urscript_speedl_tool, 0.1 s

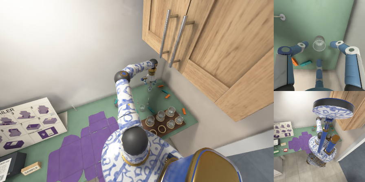R 128 723 679, 0 100 -1, 9 1 100, 68, tips 0 -42 147, 36 21 147, -36 21 147. Base. Head -54 50. Camera 1592, 0 77 64, 100 0 0

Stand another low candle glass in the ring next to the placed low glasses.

speedl(in_tool([-0.004, 0.001, 0.066, 0.00, 0.00, 0.00]), a=5)
rq_move(143)
set_thumb([0.000, 0.016, -0.005])
set_index([-0.022, -0.010, -0.005])
set_middle([0.016, -0.011, -0.005])
set_base([0.000, 0.000, 0.00])
set_head([0.00, 0.00])
